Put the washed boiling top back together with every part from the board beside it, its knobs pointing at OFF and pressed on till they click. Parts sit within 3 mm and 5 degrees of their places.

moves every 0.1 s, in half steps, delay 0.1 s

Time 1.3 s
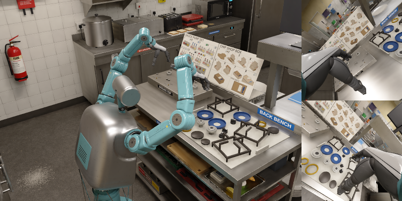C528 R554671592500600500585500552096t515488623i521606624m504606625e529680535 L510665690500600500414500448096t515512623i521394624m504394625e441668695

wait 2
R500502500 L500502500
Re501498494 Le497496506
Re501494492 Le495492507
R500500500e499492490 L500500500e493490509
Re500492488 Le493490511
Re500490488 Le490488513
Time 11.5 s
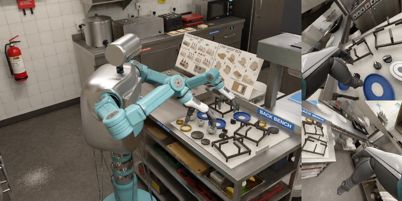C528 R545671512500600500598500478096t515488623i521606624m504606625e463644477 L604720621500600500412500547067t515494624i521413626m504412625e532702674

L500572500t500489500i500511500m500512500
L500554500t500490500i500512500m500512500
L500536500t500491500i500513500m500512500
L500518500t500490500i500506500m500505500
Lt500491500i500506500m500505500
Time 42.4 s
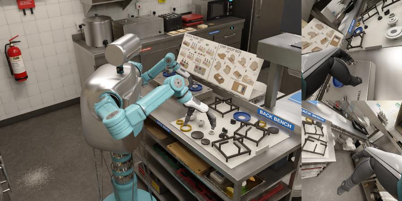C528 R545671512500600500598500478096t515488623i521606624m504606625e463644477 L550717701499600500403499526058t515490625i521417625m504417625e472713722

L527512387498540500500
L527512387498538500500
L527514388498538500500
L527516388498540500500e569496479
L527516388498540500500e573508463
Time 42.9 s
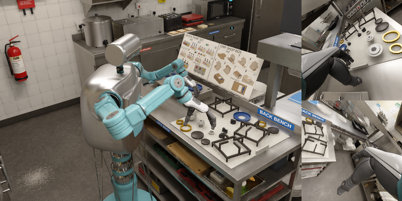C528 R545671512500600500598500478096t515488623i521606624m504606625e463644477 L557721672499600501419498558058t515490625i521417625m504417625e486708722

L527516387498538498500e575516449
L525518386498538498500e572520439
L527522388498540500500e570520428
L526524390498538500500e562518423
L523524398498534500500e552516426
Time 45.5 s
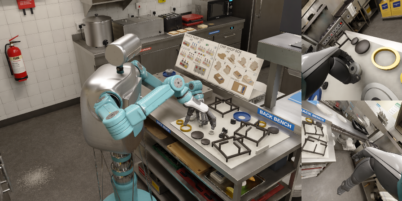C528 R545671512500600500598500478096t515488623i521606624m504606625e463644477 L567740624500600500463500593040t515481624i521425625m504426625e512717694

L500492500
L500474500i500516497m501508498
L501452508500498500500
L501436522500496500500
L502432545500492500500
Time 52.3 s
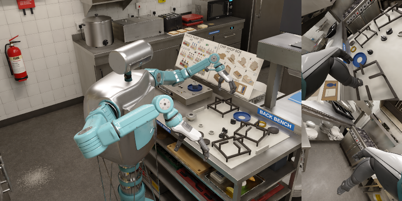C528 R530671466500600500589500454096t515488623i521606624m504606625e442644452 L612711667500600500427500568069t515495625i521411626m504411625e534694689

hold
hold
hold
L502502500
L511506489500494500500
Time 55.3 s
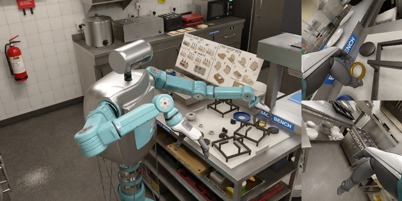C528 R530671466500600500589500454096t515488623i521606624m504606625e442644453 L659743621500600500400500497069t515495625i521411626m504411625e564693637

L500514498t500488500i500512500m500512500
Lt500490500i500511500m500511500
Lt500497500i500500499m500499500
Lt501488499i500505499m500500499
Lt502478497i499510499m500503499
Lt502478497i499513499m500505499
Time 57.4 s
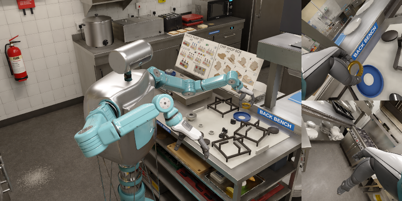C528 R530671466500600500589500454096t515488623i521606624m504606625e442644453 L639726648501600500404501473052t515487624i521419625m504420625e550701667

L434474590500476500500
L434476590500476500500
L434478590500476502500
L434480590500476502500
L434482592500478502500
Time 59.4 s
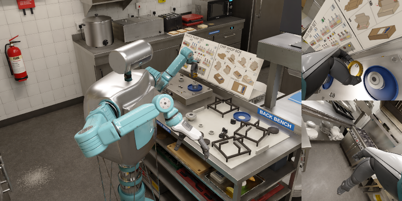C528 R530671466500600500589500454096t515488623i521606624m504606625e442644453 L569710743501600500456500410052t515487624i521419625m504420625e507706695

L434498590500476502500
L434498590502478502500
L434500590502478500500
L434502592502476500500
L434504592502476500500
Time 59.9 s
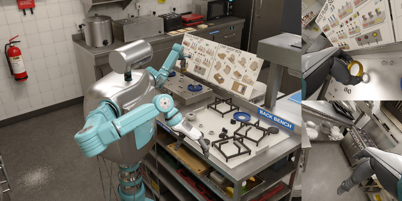C528 R530671466500600500589500454096t515488623i521606624m504606625e442644453 L549710769500600499478499402052t515487624i521419625m504420625e505699699

L434506590502476500500e495454522
L436510591502476500500
L441514583504478502500
L448520572504482502500
L463524552502488500500
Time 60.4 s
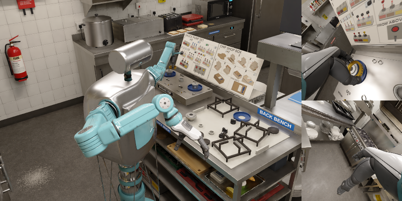C528 R530671466500600500589500454096t515488623i521606624m504606625e442644453 L533713792500600499498499400052t515487624i521419625m504420625e506684705

L478524531502492500500
L490516515
hold
L502500502
hold
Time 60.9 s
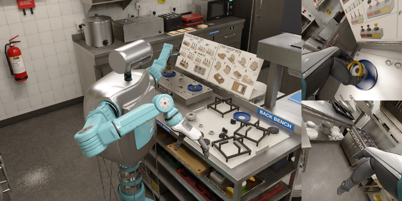C528 R530671466500600500589500454096t515488623i521606624m504606625e442644453 L528717798500600500503500400052t515487624i521419625m504420625e506680705

hold
hold
L502500496
L503504494
L502510496
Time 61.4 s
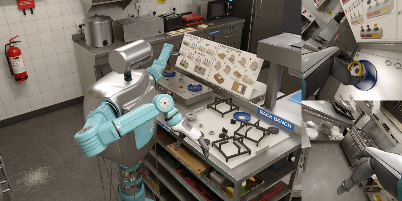C528 R530671466500600500589500454096t515488623i521606624m504606625e442644453 L529717798500600500503500400052t515487624i521419625m504420625e507680705

L500514498
L500514500
L500510500t501481498i500512499m500507499
L500504500t500494500i500504500m500502500
Lt500501500i500499500m500499500
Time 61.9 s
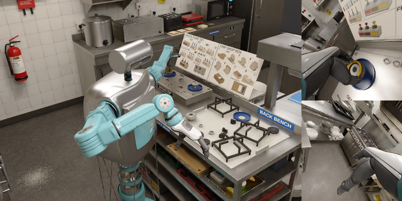C528 R530671466500600500589500454096t515488623i521606624m504606625e442644453 L529720798500600500503500400053t515487625i522419626m504419625e506682705

L500498500t500501500m500499500
Lt500501500i500498500m500498500
Lt500502500i500498500m500498500
Lt500506500i500494500m500495500
Lm500495500
Li499497500
L500496500t500501500
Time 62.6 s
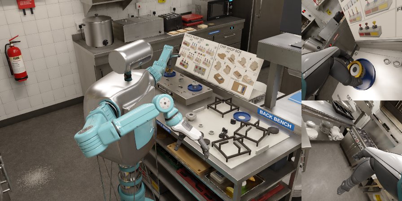C528 R530671466500600500589500454096t515488623i521606624m504606625e442644453 L529720798500600500503500400065t515494625i522413626m504414625e506682705

L500482498
L505464493t500503500i500497500m500496500
L519454474
L536454452
L551464430
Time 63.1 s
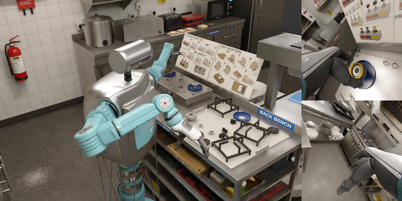C528 R530671466500600500589500454096t515488623i521606624m504606625e442644453 L531714795500600500503500400072t515497625i521410626m504409625e506683705

L559472417
L564482409
L564488411
L559498419e506526487
L549504430
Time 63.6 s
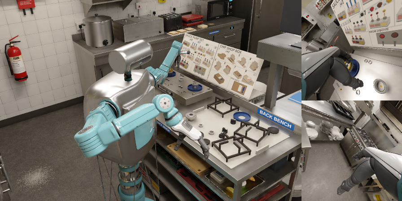C528 R530671466500600500589500454096t515488623i521606624m504606625e442644453 L546707774500600501503501400074t515498625i521409626m504409625e507695700

L535512450
L522514469
L512512485
L504504497
hold
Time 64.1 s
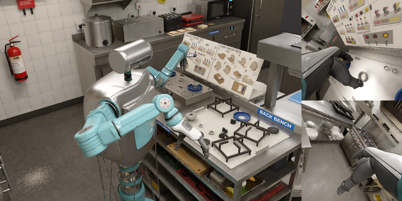C528 R530671466500600500589500454096t515488623i521606624m504606625e442644453 L554709763500600500503500400074t515498625i521409626m504409625e508700698

hold
hold
hold
B501499500
B509495500
B523488501
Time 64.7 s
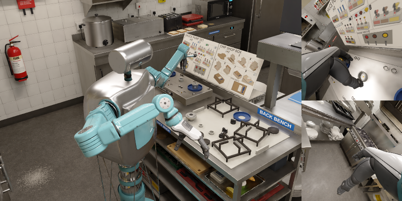C528 R530671466500600500589500454096t515488623i521606624m504606625e442644453 L554709762500600500503500400074t515498625i521409626m504409625e508700698

B536481501
B542477501
B541478500
B533482500
B519489500
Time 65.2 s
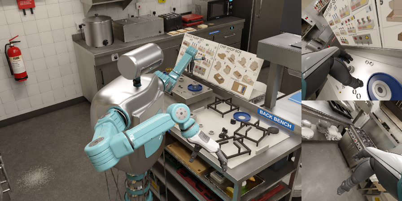C528 R544672447500600500589500454096t515488623i521606624m504606625e454644436 L567709743500600500504500400074t515498625i521409626m504409625e520700681

hold
hold
hold
hold
hold
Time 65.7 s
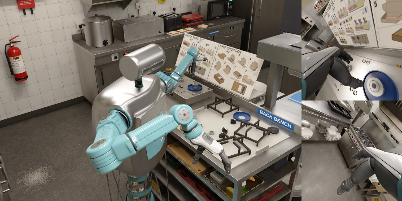C528 R545671445500600500589500454096t515488623i521606624m504606625e457644431 L568709742500600500504500400074t515498625i521409626m504409625e523700676

hold
hold
hold
hold
hold
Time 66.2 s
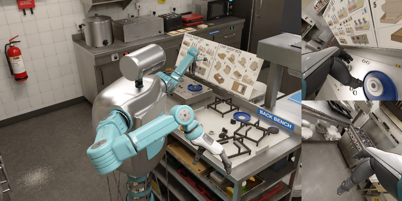C528 R545671444500600500589500454096t515488623i521606624m504606625e457644431 L568709741500600500504500400074t515498625i521409626m504409625e523700676

L513502490500506500500
L529506478500512500500
L547510462500518500500
L561510449500524500500
L572512439500530500500
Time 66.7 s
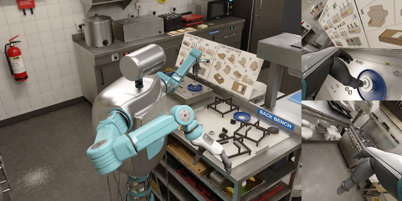C528 R545671444500600500589500454096t515488623i521606624m504606625e457644431 L576710735500600500494500400074t515498625i521409626m504409625e524701675

L579514432498532500500
L580516428498534500500e515506492
L580516426500534498500e513504494
L576516425500534498500
L577514423498534498500
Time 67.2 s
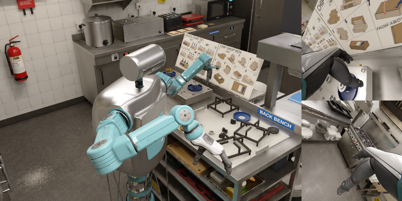C528 R545671444500600500589500454096t515488623i521606624m504606625e457644431 L596714717500600501464501407074t515498625i521409626m504409625e528703673

L575514423498536500500
L575516421498536500500
L571516420498534500500
L569516418500534498500e525490495
L569516416500534498500
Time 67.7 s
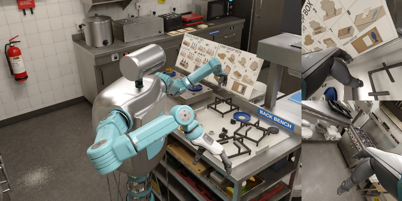C528 R545671444500600500589500454096t515488623i521606624m504606625e457644431 L618719694500600501435500424074t515498625i521409626m504409625e536702670

L567516416498536500500
L565516416498536500500
L564516413498534498500
L562516411498534498500
L560516411498536500500
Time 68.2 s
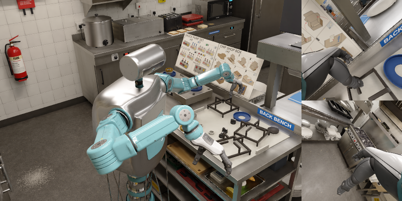C528 R545671444500600500589500454096t515488623i521606624m504606625e457644431 L633723673500600500416500446074t515498625i521409626m504409625e543699668

L560516411500536500500
L558516411500534498500
L556518406498534498500
L555518406498534498500
L553518406498534500500
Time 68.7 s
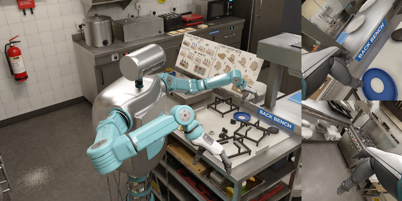C528 R545671444500600500589500454096t515488623i521606624m504606625e457644431 L648727649500600500403500475074t515498625i521409626m504409625e555698660

L551518404500534500500
L549518403500534498500
L545520403500534498500
L543520403498534500500
L541520402498534500500
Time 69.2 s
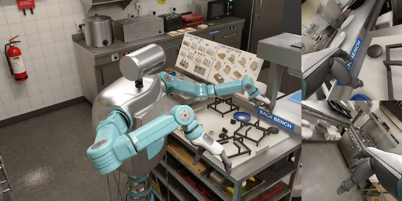C528 R545671444500600500589500454096t515488623i521606624m504606625e457644431 L661732624500600500400500506074t515498625i521409626m504409625e567699643

L538520410500530498500
L532518422500526498500
L524516443500520500500
L515516462500512500500
L507510481500506498500
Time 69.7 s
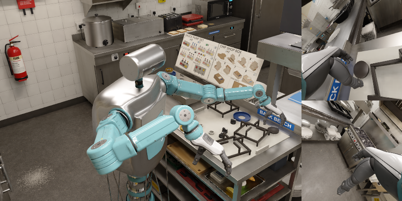C528 R545671444500600500589500454096t515488623i521606624m504606625e457644431 L669737603499600500404499530074t515498625i521409626m504409625e576694625

hold
L500500500
hold
hold
L500512500498500502500
L498524500
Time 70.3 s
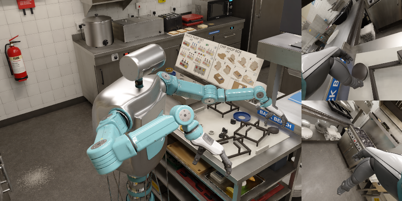C528 R545671444500600500589500454096t515488623i521606624m504606625e457644431 L670738602500600500405500531074t515498625i521409626m504409625e577693623

L498528500
L500528500t500499500i500502500m500503500
L500522500t500493500i500507500m500508500
L500514500t500489500i500511500m500512500
L500508500t500490500i500511500m500511500
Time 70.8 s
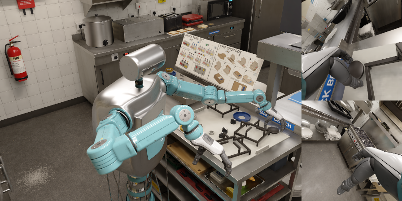C528 R545671444500600500589500454096t515488623i521606624m504606625e457644431 L670744602500600499405500531069t515496625i521412626m504412625e577694621

Lt500497500i500499500m500505500
Lt501493500i500503500m500501500
Lt501483499i500509499m500503499
Lt502476497i500515498m500507498
Lt501477497
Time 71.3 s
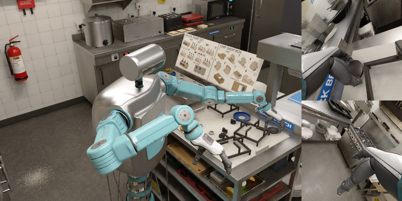C528 R545671444500600500589500454096t515488623i521606624m504606625e457644431 L670745602500600499405500531056t515489625i521418625m504418625e577694621

Lt501475496i499517498m501510498
L498492504
L493478509500498500500
L483460526500494500500
L466448546500490500500
L453444565500488500500
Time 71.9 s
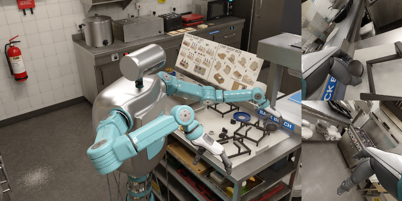C528 R545671444500600500589500454096t515488623i521606624m504606625e457644431 L667740605499600500404500528056t515489625i521418625m504419625e575696626

L444446577500486500500
L439450583500484500500
L436452587498482500500
L434454588498482502500
L434456588500482502500
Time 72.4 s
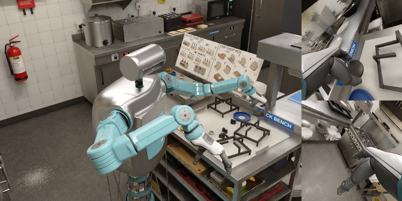C528 R545671444500600500589500454096t515488623i521606624m504606625e457644431 L650726629500600499401500513056t515489625i521418625m504419625e560699653

L434458588500482502500
L436458587500482500500
L436460587500482500500
L434462588500482502500
L434464592500482502500
